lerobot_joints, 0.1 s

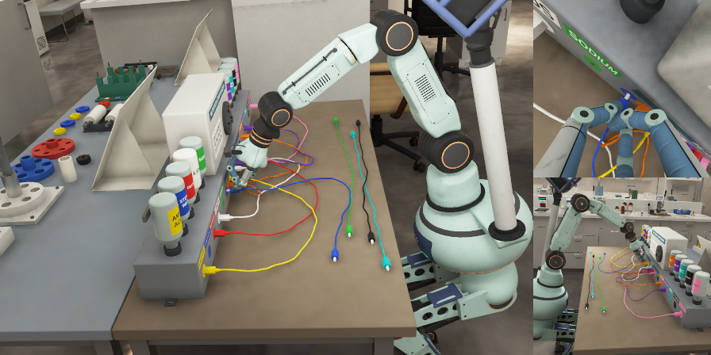R joints -5 6 103 -19 29 105, 584 9 62, 50 -10 -86, 2 -99 12, 5, tips 0 -7 146, -10 -6 127, -7 11 149. Torso joints 12. Base. Camera 560 1313 767, -4 -88 -47, -99 9 -9
{"j1.pos": -4.7, "j2.pos": 5.7, "j3.pos": 103.3, "j4.pos": -18.6, "j5.pos": 28.5, "j6.pos": 105.4, "grip.pos": 4, "thumb_x.pos": 0.0, "thumb_y.pos": -7.1, "thumb_z.pos": 146.3, "index_x.pos": -10.3, "index_y.pos": -5.6, "index_z.pos": 126.8, "middle_x.pos": -6.6, "middle_y.pos": 11.1, "middle_z.pos": 149.1, "t1.pos": 11.9, "forward.pos": 0.0, "left.pos": 0.0, "turn_left.pos": 0.0}

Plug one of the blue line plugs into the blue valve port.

{"j1.pos": -5.7, "j2.pos": 7.5, "j3.pos": 99.3, "j4.pos": -19.5, "j5.pos": 34.3, "j6.pos": 110.0, "grip.pos": 0, "thumb_x.pos": 0.0, "thumb_y.pos": 5.0, "thumb_z.pos": 139.7, "index_x.pos": -10.4, "index_y.pos": -5.4, "index_z.pos": 127.0, "middle_x.pos": 3.3, "middle_y.pos": -4.0, "middle_z.pos": 141.7, "t1.pos": 11.9, "forward.pos": 0.1, "left.pos": 0.0, "turn_left.pos": 0.0}
